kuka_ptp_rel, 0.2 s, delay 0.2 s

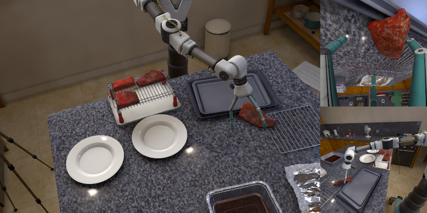R joints 81 -12 -90 26 -101 56 139, 762 215 45, 40 21 -89, 9 96 27, 173, tips 0 -93 199, 81 47 199, -80 46 199. Torso joints 450. Base. Camera 1710 -300 1258, -68 6 -73, 16 98 -7

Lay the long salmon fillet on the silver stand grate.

PTP_REL {A1 0.44, A2 0.87, A3 0.08, A4 2.78, A5 -0.20, A6 -0.66, A7 2.25}
GRIP(170.9)
